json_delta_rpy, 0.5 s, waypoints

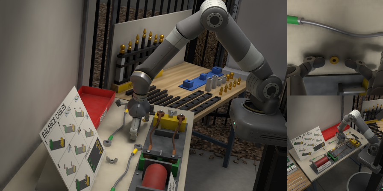R 560 -22 848, -1 -9 -100, -11 -99 9, 49, tips 0 -38 159, 30 123 159, 0 35 160, -30 122 159. Camera 548 1756 1751, 0 -93 -38, -99 -5 13

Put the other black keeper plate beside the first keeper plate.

{"arm": {"position": {"x": -2.7, "y": 6.9, "z": 24.8}, "thumb": {"thumb_x": 0.0, "thumb_y": 1.0, "thumb_z": -1.0}, "index": {"index_x": 0.0, "index_y": 1.5, "index_z": -1.3}, "middle": {"middle_x": 0.0, "middle_y": 0.2, "middle_z": -0.1}, "ring": {"ring_x": 0.0, "ring_y": 2.3, "ring_z": -1.9}}}
